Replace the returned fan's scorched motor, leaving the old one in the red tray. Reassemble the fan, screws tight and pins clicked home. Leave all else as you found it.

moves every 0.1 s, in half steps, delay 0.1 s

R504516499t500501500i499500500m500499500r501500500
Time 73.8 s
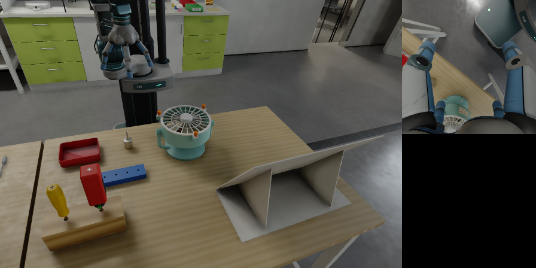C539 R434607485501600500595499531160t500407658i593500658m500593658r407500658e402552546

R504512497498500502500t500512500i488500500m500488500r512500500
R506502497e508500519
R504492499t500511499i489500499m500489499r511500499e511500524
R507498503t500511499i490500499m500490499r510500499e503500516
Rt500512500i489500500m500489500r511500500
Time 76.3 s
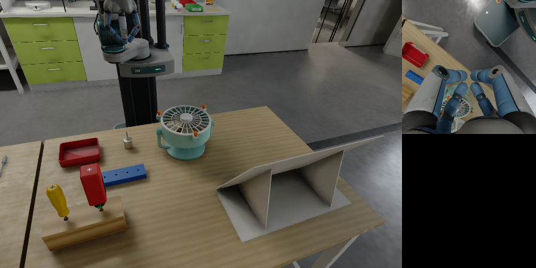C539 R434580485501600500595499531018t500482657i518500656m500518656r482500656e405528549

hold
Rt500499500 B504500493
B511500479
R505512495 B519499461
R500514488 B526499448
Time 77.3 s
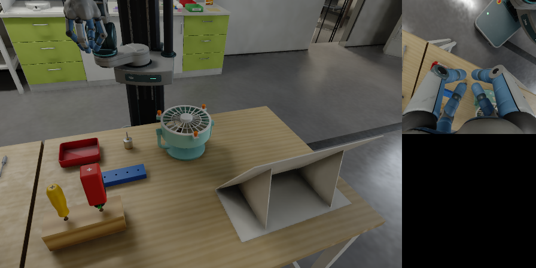C539 R405582464500600500600500504022t500480657i520500658m500521658r479500658e396528535

R503498493 B516499470
B509500486
R505496507 B508500496
B517500498
B530500496
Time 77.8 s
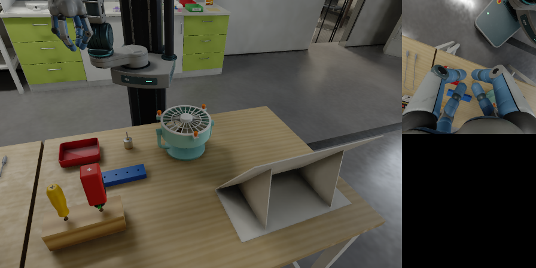C539 R398581460500600499600500496022t500480657i520500658m500521658r479500658e392528531

B542499494
B551499494
B557500498
B559500499
B558500497
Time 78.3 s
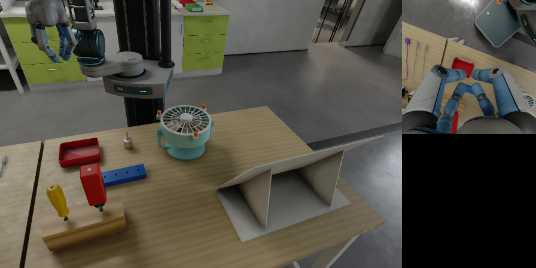C539 R394581433500600499600500494022t500480657i520500658m500521658r479500658e390528507

B555500496
B550500496
B541500496
B529500497
B515500498
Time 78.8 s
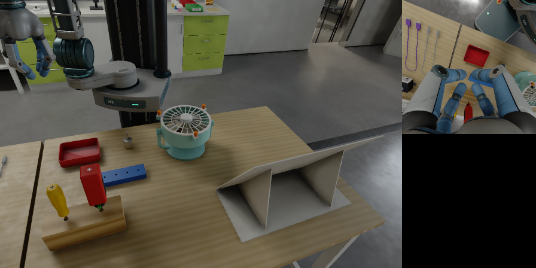C539 R391581406500600500600500493022t500480657i520500658m500521658r479500658e387528479

hold
hold
hold
hold
hold
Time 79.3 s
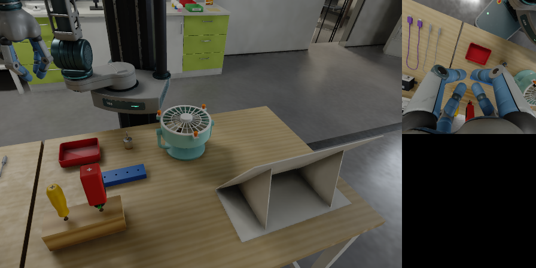C539 R391581404500600500600500493022t500480657i520500658m500521658r479500658e387528475

hold
hold
hold
R506500501 B500500500
R518504498500502500500
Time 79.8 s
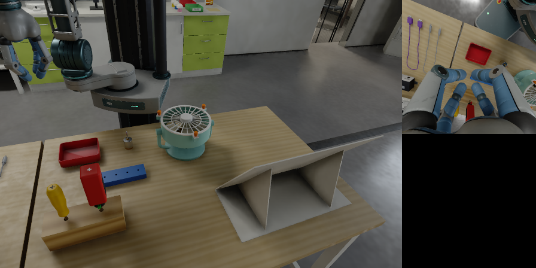C539 R391581404500600500600500493022t500480657i520500658m500521658r479500658e387528475

R538508497500508500500
R564514495500514500500
R587520499500518500500
R609528505500522500500
R625534514500526500500e529504490
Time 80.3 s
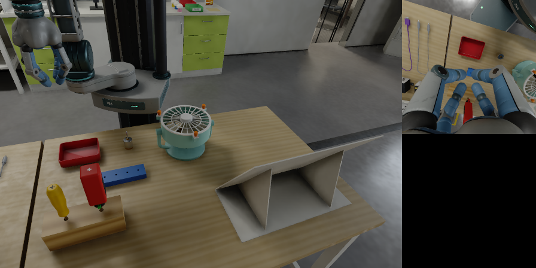C539 R406585404500600500598500482022t500480657i520500658m500521658r479500658e390529474

R636538526500530500500e533504490
R640540538502532498500e531504490
R637540553502532498500e528506488
R628544562502532498500e526508489
R618544571500532500500e524506489
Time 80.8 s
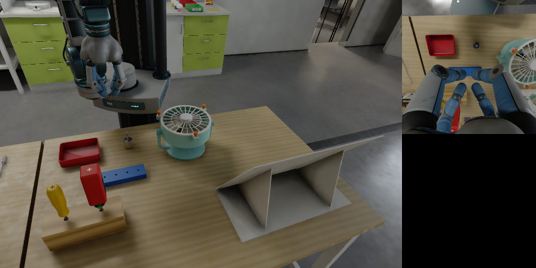C539 R442595413500600500589500455022t500480657i520500658m500521658r479500658e397530471

R600542574500530500500e523506491
R584540573502528498500
R566536568502524498500
R550528557502520498500
R537520544502514498500
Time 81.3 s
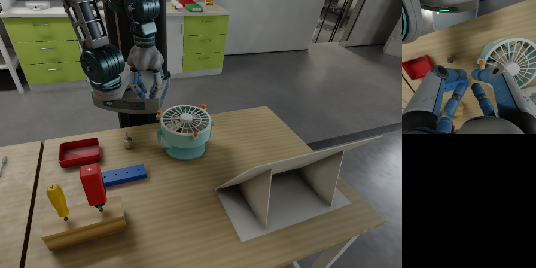C539 R465606432499600500575500434022t500480657i520500658m500521658r479500658e403531467

R522514528502510500500
R509506515
hold
R500500500
R500500500500500498500
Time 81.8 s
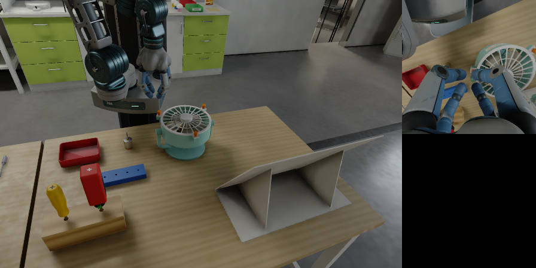C539 R469608437499600500571501429022t500480657i520500658m500521658r479500658e404532466

hold
R504510497
R509526492
R514544487
R515554483
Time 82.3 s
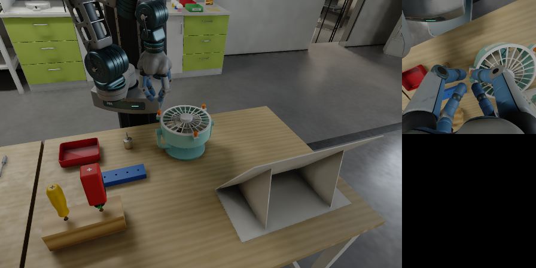C539 R470612436500600500571500429022t500480657i520500658m500521658r479500658e405531466

R513554485
R507544493
R502534498
R500526500
R500516500
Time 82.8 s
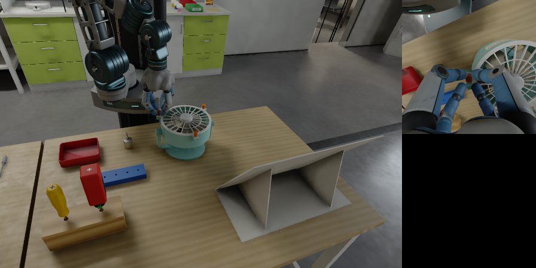C539 R472624433500600500571500429022t500480657i520500658m500521658r479500658e413529463

R502506502
hold
hold
R500502500t500505500i495500500m500495500r505500500
hold
Rt500505500i495500500m500495500r505500500
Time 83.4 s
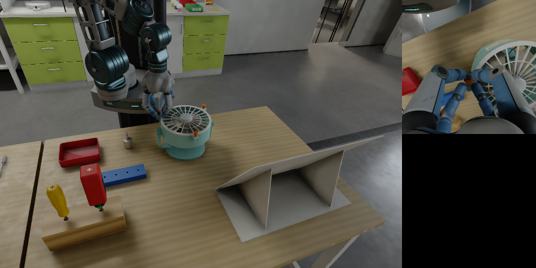C539 R472626433500600500571500429020t500481658i519500658m500520658r480500658e414529462

Rt500505500i495500500m500495500r506500500
Rt500500499i495500500m500495500r506500500
Rt500499500i500500499m500497500r500500499
Rt500510495i488500493m500488493r513500492
Rt500519490i476500484m500477484r526500483
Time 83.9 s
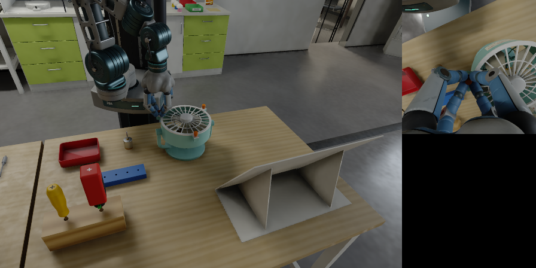C539 R472625433501600500571499429011t500484658i515500658m500514658r485500658e414529462

Rt500524486i467500477m500469477r534500476
Rt500522486r532500477
Ri469500478
hold
Rt500521487
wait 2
R500498500500484500500e495498487
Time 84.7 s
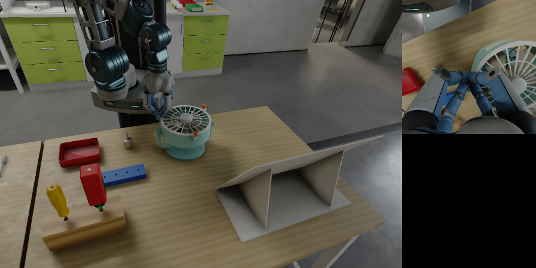C539 R472626433500600500571500429007t500487657i513500656m500512657r487500657e414529462

R500496500500468500500
R500494500500460500500
R502494500500460500500
R500494500500460500500
R500494500500460500500
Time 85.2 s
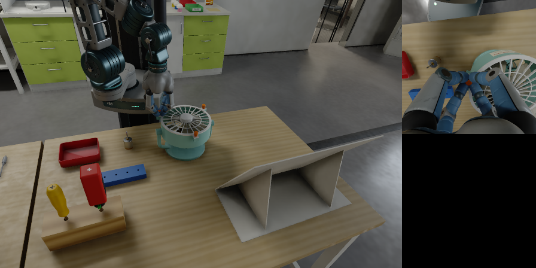C539 R472625433500600500589500453007t500487657i513500656m500513657r487500657e413529460

R500494502500460500500
R500494502500462500500
R500494500500462500500
R500494500500466500500
R500494500498492500500
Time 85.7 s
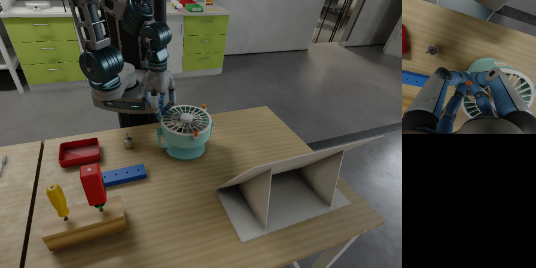C539 R472625433500600500599500488007t500487657i513500656m500513657r487500657e413529460

R498496502498522500500
R498496502500538500500
R500494500500540500500
R500494500500540500500
R500494500500540500500
